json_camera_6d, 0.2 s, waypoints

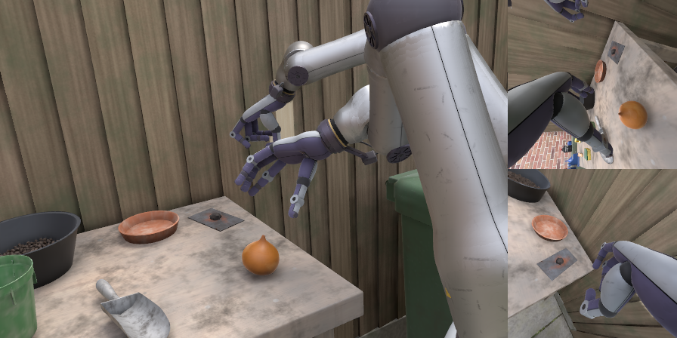R 15 -44 1111, 8 96 28, -85 -8 52, 18, tips 17 23 115, 26 80 114, 5 36 98, -11 31 88. L 33 56 835, -51 85 -9, 63 30 -72, 106, tips 17 12 136, 28 -115 137, 5 -116 138, -18 -116 134. Camera 448, -9 -95 -29
{"right": {"position": [0.015, -0.044, 1.111], "rotation": [-0.519, 0.283, -0.807, -0.851, -0.080, 0.519], "gripper": 0.018, "thumb": [0.017, 0.023, 0.115], "index": [0.026, 0.080, 0.114], "middle": [0.005, 0.036, 0.098], "ring": [-0.011, 0.031, 0.088]}, "left": {"position": [0.033, 0.056, 0.835], "rotation": [0.584, 0.425, 0.692, 0.630, 0.300, -0.716], "gripper": 0.106, "thumb": [0.017, 0.012, 0.136], "index": [0.028, -0.115, 0.137], "middle": [0.005, -0.116, 0.138], "ring": [-0.018, -0.116, 0.134]}}

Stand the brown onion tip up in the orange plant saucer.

{"right": {"position": [0.014, -0.043, 1.111], "rotation": [-0.519, 0.284, -0.807, -0.851, -0.077, 0.520], "gripper": 0.019, "thumb": [0.017, 0.023, 0.115], "index": [0.026, 0.080, 0.114], "middle": [0.005, 0.036, 0.098], "ring": [-0.011, 0.031, 0.088]}, "left": {"position": [0.039, 0.071, 0.857], "rotation": [0.566, 0.473, 0.675, 0.611, 0.309, -0.729], "gripper": 0.106, "thumb": [0.017, 0.012, 0.136], "index": [0.028, -0.115, 0.137], "middle": [0.006, -0.116, 0.138], "ring": [-0.018, -0.116, 0.134]}}
